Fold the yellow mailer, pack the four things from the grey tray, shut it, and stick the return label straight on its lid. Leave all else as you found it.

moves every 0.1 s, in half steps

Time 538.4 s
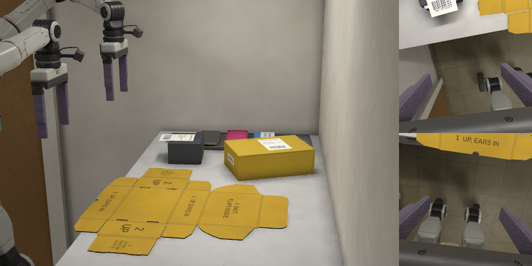C516 R402600615500600500482500402128e382545543 L434593693500600500482500402128e380508743

hold
B504500498
B516500493
B531500486
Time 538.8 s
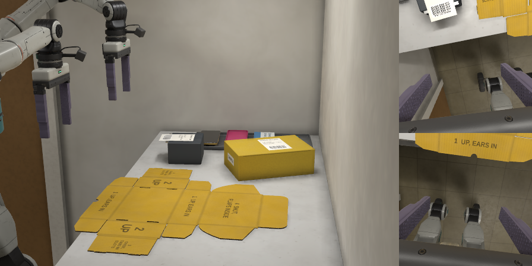C516 R403600614501600500481500402128e384545542 L436593692501600500481500402128e384508742

B545499479
B554499475
B557499474
B556499474
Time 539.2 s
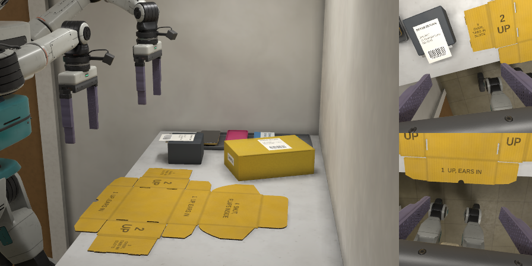C516 R426601601500600500473500404128e398545533 L465593676500600500473500404128e412508732

B550498477
B540499481
B527500488
B511500495
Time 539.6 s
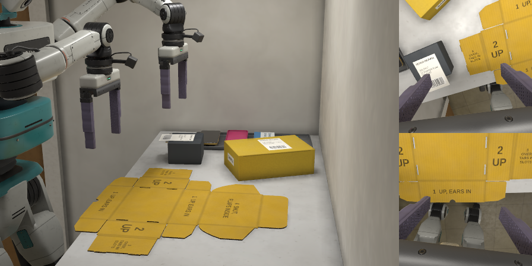C516 R439601592500600500469500405128e410545524 L482594665500600500469500405128e435508722

hold
hold
hold
hold
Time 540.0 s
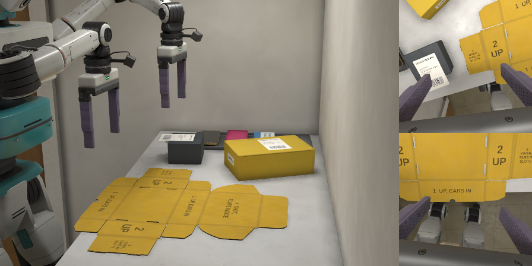C516 R439600592500600500469500405128e410545524 L482593665500600500469500405128e435508722

hold
hold
hold
R500502500
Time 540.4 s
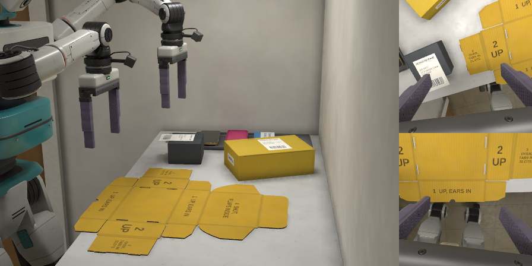C516 R439600592500600500469500405128e410545524 L482593665500600500469500405128e435508722

R500506500e500506500 Le498504500
R500512500e500514500 L500498500e496510501
R500518500e500518500 Le496512501
R500522500e500520500 Le494514499
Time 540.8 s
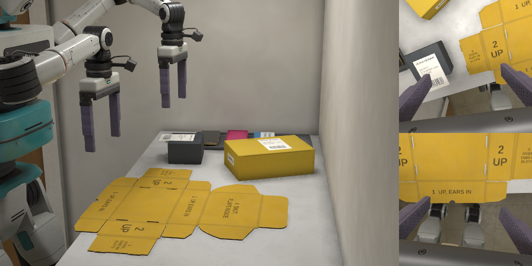C516 R439604592500600500469500405128e410548524 L482593665500600500469500405128e435510722

R500526500e500526500 Le494518499
R500528500e500530500 Le492522499
R500532500e500532500 Le492524499
R500536500e500536500 Le491528497
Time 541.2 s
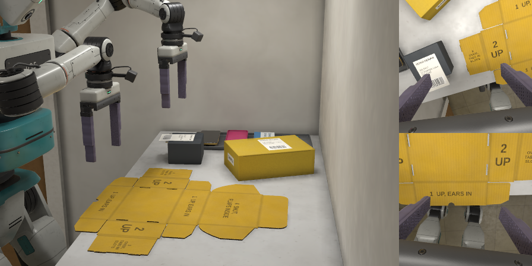C516 R439611592500600500469500405128e410554524 L482593665500600500468500405128e433514722

R500538500e500540500 Le491528497
R500540500e500540500 Le493528497
R500542500e500540500 Le493526495
R500544500e500542500 Le493528495
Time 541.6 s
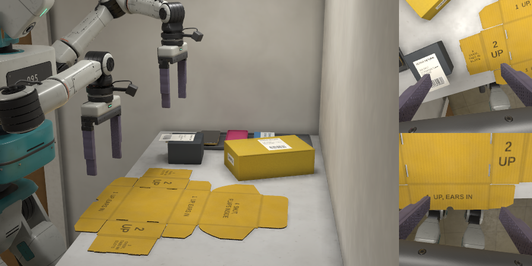C516 R439620592500600500469500405128e410563524 L482593665500600500469500405128e432520721

R500544500e500542500 Le493530495
R500542500e500542500 Le493530493
R500542500e500542500 Le493530493
R500540500e500540500 Le495530493
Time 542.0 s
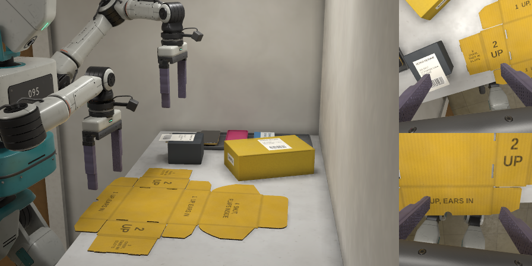C516 R439629592500600500469500405128e410572524 L482593665500600500469500405128e430527720

R500538500e500538500 Le494528491
R500536500e500538500 Le494528491
R500532500e500536500 L500500500e494530491
R500528500e500532500 Le496528490
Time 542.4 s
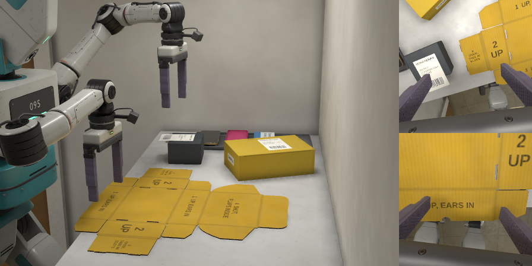C516 R439637592500600500468500405128e410581524 L482593665500600500469500405128e429534718

R500526500e500526500 Le497522492
R500520500e500520500 Le497516494
R500516500e500516500 L500502500
R500512500e500512500
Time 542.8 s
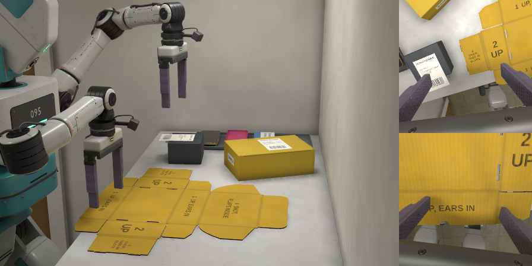C516 R439641592500600500468500405128e410586524 L482593665500600500469500405128e428538717

hold
hold
hold
R500502500
L507504503502504498500
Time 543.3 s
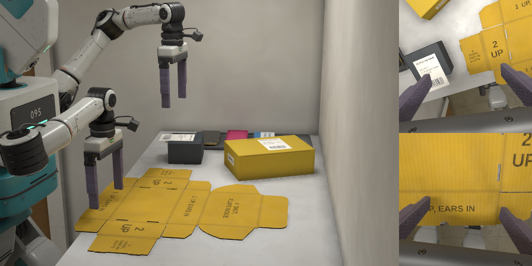C516 R439641592500600500469500405128e410586524 L482593665500600500469500405128e428538717

L516508510503510491500
L527512516504518485500e491500510
L540514522507524481500e487498510
L549516526510532476500e486498512
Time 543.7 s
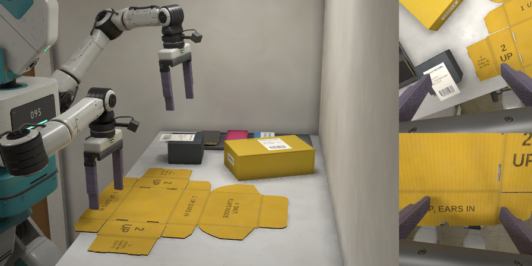C516 R439641592500600500469500405128e410586524 L488595669510599503457507410128e427538718

L558516531514540471500e484500517
L564514534519550469500e481500519
L569512535525558466500e479500522
L568506533531566465500e476500524
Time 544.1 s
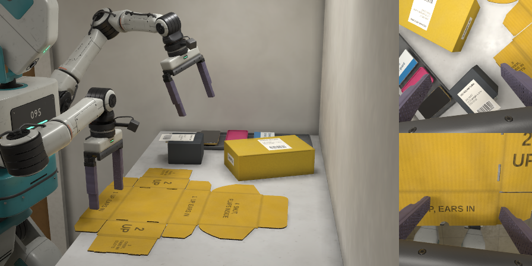C516 R439641592500600500469500405128e410586524 L501599676535593508432531433128e423538722

L565502528535572464500e476502526
L562500518541578465500e474504527
L552498506549582464500e474506527
L539496492553586465500e474508527
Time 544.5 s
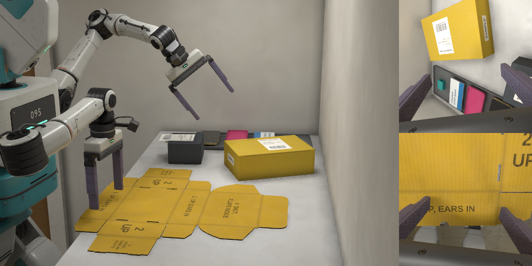C516 R439642592500600500469500405128e410586524 L514599680559580506421560484128e418539728

L526498475555590467500e474508527
L520496472553584463500e472510529
L512494472548576460500e470512529
L498498466543570463500e472514529
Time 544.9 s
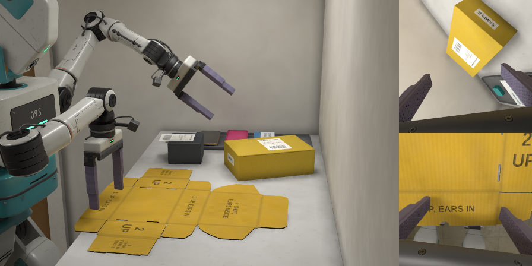C516 R439641592500600500469500405128e410586524 L519598674580558486460569560128e412541734

L481506457539568465500e474514527
L469510456534562470500e476514524
L471512472519544479500e477512520
L478512489506528487500e480510515
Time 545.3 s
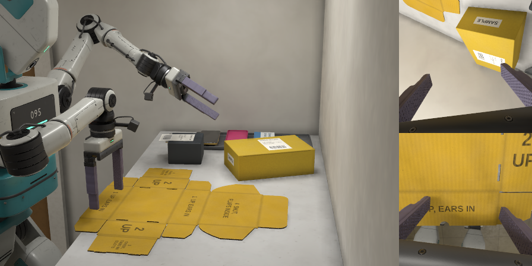C516 R439642592500600500469500405128e410586524 L514600666581546462507556583128e407544739

L481514497501522492500e482508513
L479514497501518496500
L479518497502514498500
L483514497502512500500
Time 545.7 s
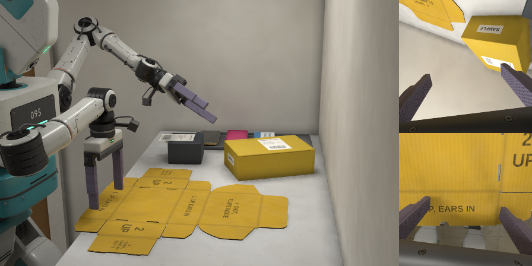C516 R439641592500600500469500405128e410586524 L509603665576542451522554581128e404547742

L488510498500508500500
L494504499500504500500
hold
hold
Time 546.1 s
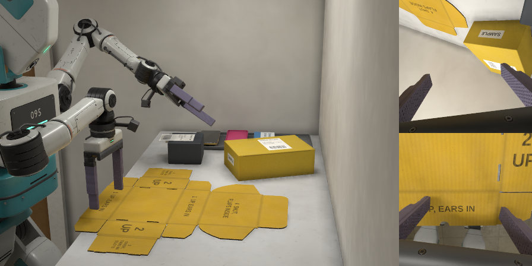C516 R439641592500600500469500405128e410586524 L508604665574542448525554580128e403547743

hold
hold
L502494502499502496500
L505484503501506492500
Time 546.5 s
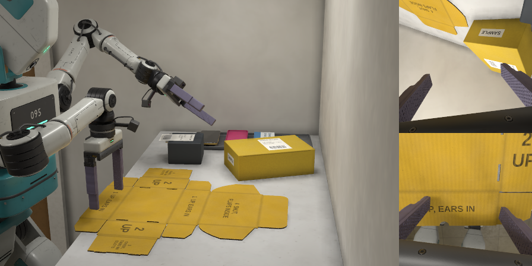C516 R439642592500600500469500405128e410586524 L508604665574541447527553580128e403548744

L509472507500510488500
L509464507499514482500
L510460511500516476500
L508456511501518471500
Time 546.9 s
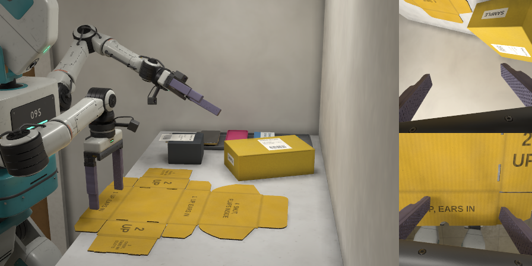C516 R439641592500600500469500405128e410586524 L510596667574530439543548576128e401553748

L506456511503522469500
L503460508506526465500e499568533
L499466504508528460500e507580531
L495476497510530460500e514584526
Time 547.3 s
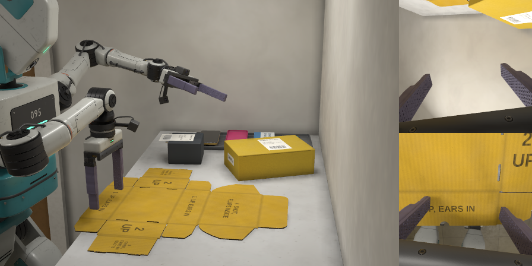C516 R439641592500600500469500405128e410586524 L510587669566513426569529567128e400567754

L490488487515534457500e523586518
L486502476519536454500e532586511
L482514464521538452500e545582501
L480526451525542451500
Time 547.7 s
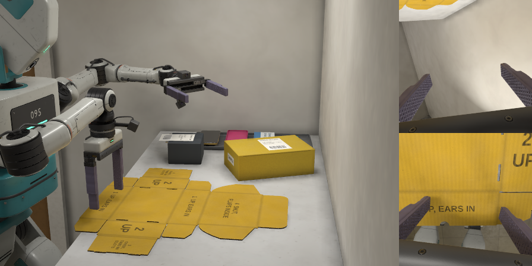C516 R439642592500600500469500405128e410586524 L507589662545505411589492545128e407586757

L476540439529544453500
Re498500500 L473550432531546452500e570556470
L472556428533548452500e579538461
L472558426536550449500e581524452
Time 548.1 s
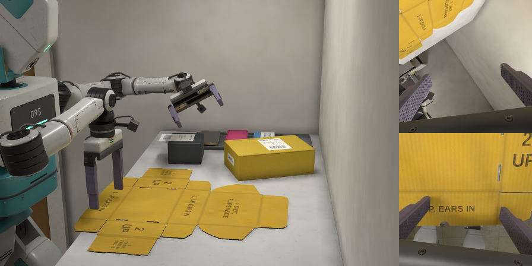C516 R439642592500600500469500405128e410587524 L501600647515516402587451505128e423598750

L472562430541550451500e578516447
L474562439543548454500e576496443
L480560451544548456500e568484442
L488554463544546458500e563478439
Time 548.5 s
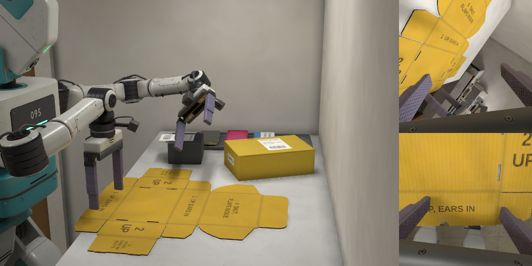C516 R439642592500600500469500405128e410587524 L495613635490546412558431458128e439598737

L494546477542542461500e557468440
L500536488541538465500e548464446
L506528499540532469500e536462449
L509520507538528474500e527460455
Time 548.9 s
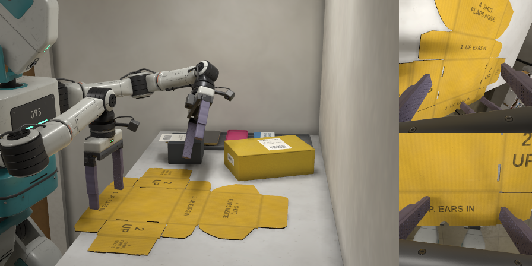C516 R439641592500600500468500405128e410587524 L496620633483570431528436428128e450591725

L512510510533524476500e522462460
L512504512527518481500e517470467
L510500513522514486500e514474471
L508500509516510489500e505478483
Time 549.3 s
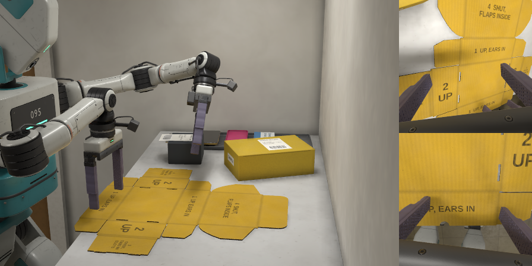C516 R439642592500600500469500405128e410587524 L498621635486586451505452413128e454584717

L505500505e501488494
Le502498498
L500500500500500500500
hold
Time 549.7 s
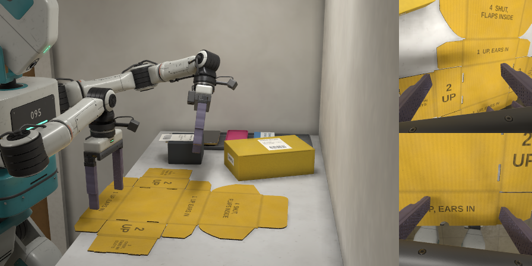C516 R439641592500600500469500405128e410587524 L499621636487588453504454412128e454583716

hold
L500500500
hold
R520494485500498500460 L500504502513504496460
R556482456502494500460 L502514502534514486460
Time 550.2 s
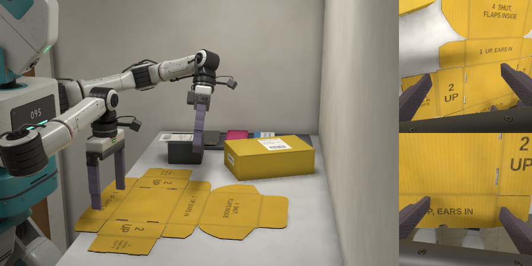C516 R442640590500600500470500405128e410587524 L499622636488591460500460408128e454582715

R581474436504492499460 L504518501549520480460
R586472431504492499500 L503520504553520479500
R586472433502492498460 L503514504542516483460
R588472433502492498460 L502506502519508491468
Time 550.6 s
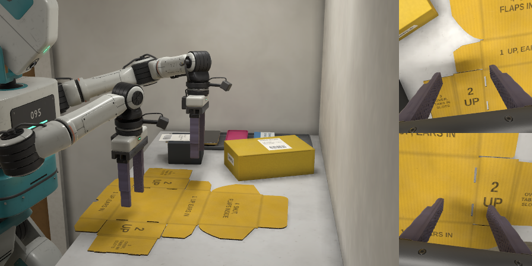C516 R461634575500600503476503403070e408585522 L499626636499600493484493402078e458575702

R588472433504492497476 L500502502
R588472433503492495500
R586472433501492496500
R585472436502492498500
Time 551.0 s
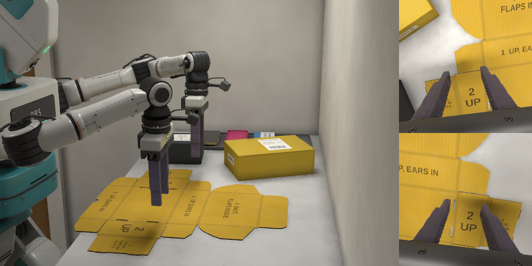C516 R479628560500600507482507402056e411582527 L499626637499600493484493402056e458575701

R569478448502494498500
R536488474
R511496492
hold
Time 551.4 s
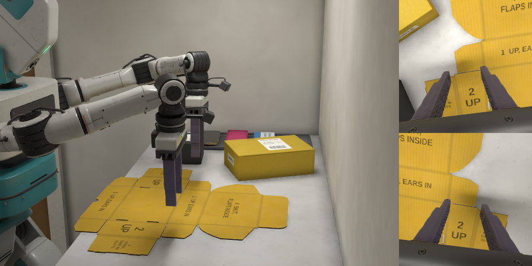C516 R486626555501600507484507402056e415579534 L499626637499600493484493402056e458575701

R502500500498500498500
R502514500 L500514500
R500550500 L500550498
R500582498 L502582498
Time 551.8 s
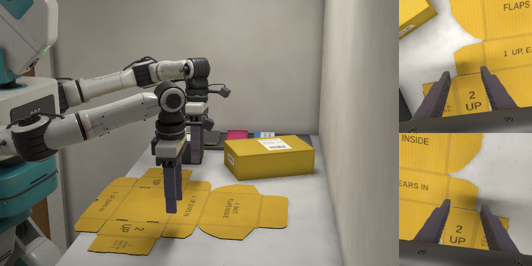C516 R486633554501600507484507402056e414582532 L499633637499600493484493402056e458577702

R500592498 L502592498
R500578500 L500580498
R500552500 L500554500
R501528504 L500530498
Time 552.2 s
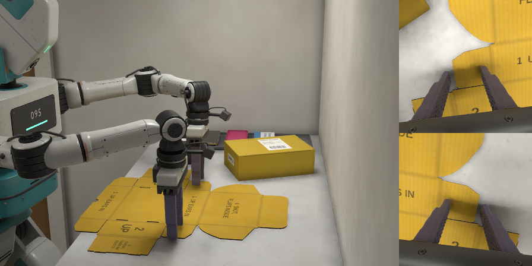C516 R486648554501600507484507402056e414590529 L499648636499600493484493402056e459585704

R502512512 L498510488
R503500518 L497500482e504490485
R502496512 L498496488e504490487
R501492506 L499492492500500500500
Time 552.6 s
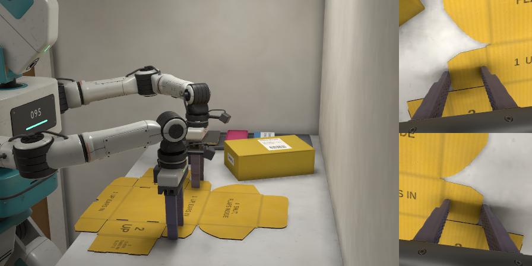C516 R486648556501600506483506402057e414590530 L499648634499600494484494402057e459584702

R501486506 L499486492
R502478510 L499478492
R502470514 L498470490
R503464518 L497464484
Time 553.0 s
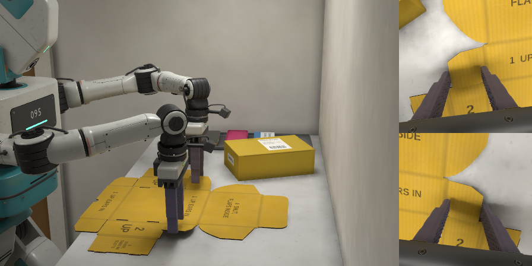C516 R486643557501600506483506402057e415588531 L499643634499600495484494401057e459582701

R502460526 L496460474
R503460534 L495458466
R505462544 L493460457
R508470551508498499493 L492470451490502502493
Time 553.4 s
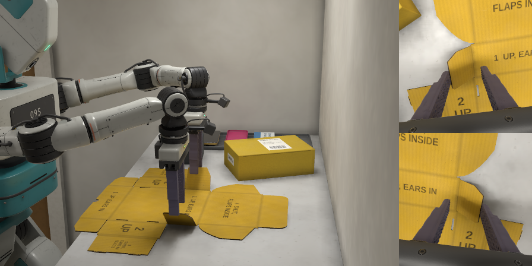C516 R487634563501600505483506402057e416584536 L498634628499600495484494401057e460578695

R509484555524498498500 L491484447476502504500
R509498555536500496487 L493498444466500505487
R510516559538500496500 L492516440463500508500
R509536557536498498500 L493534442465502508500
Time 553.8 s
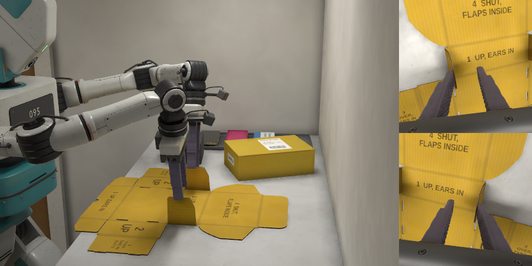C516 R489629575506596527485528405043e416584536 L496629616496596472484472405042e460580696

R508552547534500498500 L495552454469500507500
R505564532526502500500 L497564468477500506500
R505534532516500497500 L495534468482500503500
R500528524 L494528477
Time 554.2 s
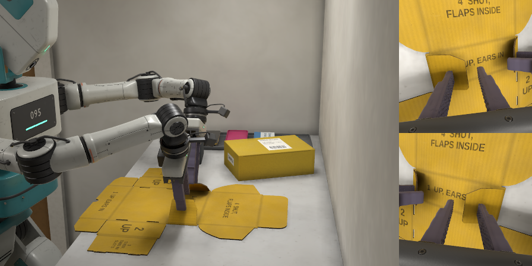C516 R490640582507591541485542410044e415594532 L495640609493591459485458410044e460589700

R503532516 L497532484
R502528510 L498526490
R501518506 L499516494
L499508496
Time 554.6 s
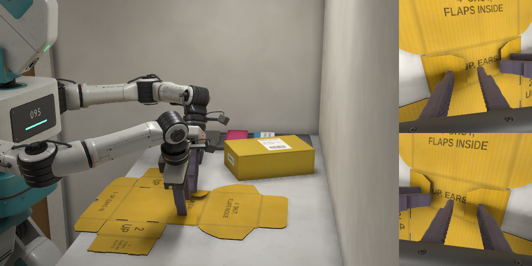C516 R491644583507591541485541410044e416596533 L494644607493591459485458410044e460591699

hold
hold
hold
R497470470 L505470530
R492434437500500500506 L510434563500500500506e488466540
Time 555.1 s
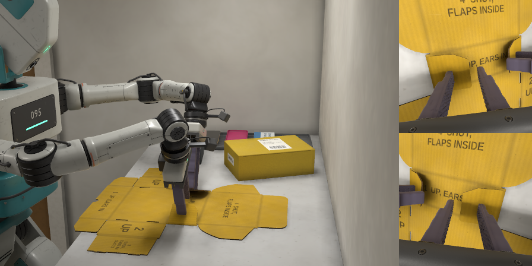C516 R490642581506591541485541410044e415595532 L495642609493591459485458410044e460590700

R488414417494500501500 L514414583506500499500
R482422416486500502512 L508422586514500498512
R469444420472500505500 L494444586528500495500
R448466429462500506500 L471464582540500496500
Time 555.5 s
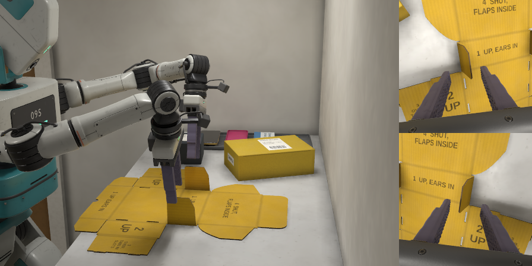C516 R484625562505596527484527405056e412585528 L495625630496596472484472405056e457581708

R425490462470500505500 L441490558532500497500
R408512493484500503500 L416512534516500497500
R396524509490500504500 L399524525510500498500e479500548
R390526512492500503500 L390524524508500501500e478496542
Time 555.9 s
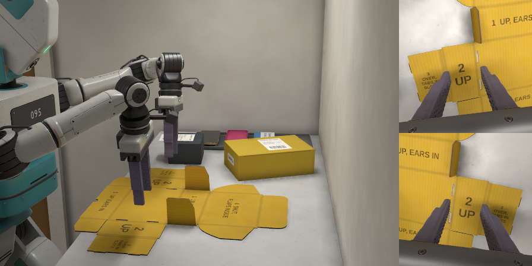C516 R464627560503599514484514402056e402585515 L477627638499599485484485402056e453578716

R385528513494498503500 L386526523508502501500
R385526513494500503500e446512452 L386526523508502501500
R385524513492500503500e449506460 L386524523508500501500
R387526512493500505500e454504467 L388524524508500501500
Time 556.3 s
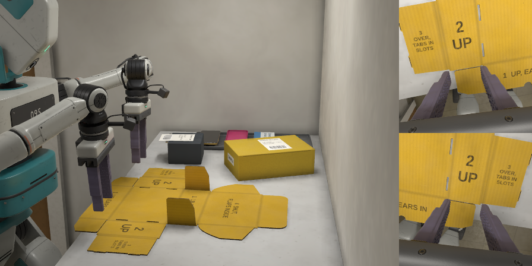C516 R439633562503600507484508402056e390587504 L452633644500600491483491402056e449578723

R418520509 L420518517507500503500
R464508506499500504500 L466508505
hold
R500502502
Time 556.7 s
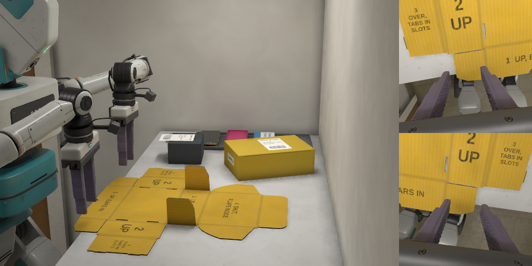C516 R432635563501600506483506402056e386588502 L445634645499600493484493402056e448577724

hold
hold
R500544500 L498544500
R500582502 L496582501
R500570502 L498572500
